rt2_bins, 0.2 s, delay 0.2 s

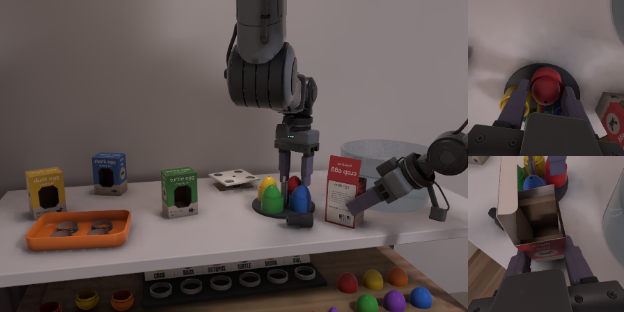R 245 -36 50, 59 49 -64, 64 -76 0, 48. L 409 47 58, -1 2 -100, -80 -60 0, 49. Base. Camera -522 402 371, 95 -21 -25, -21 -98 0

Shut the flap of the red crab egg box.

0 128 128 128 128 128 128 137 128 133 150 120 109 101 80 128 128 128
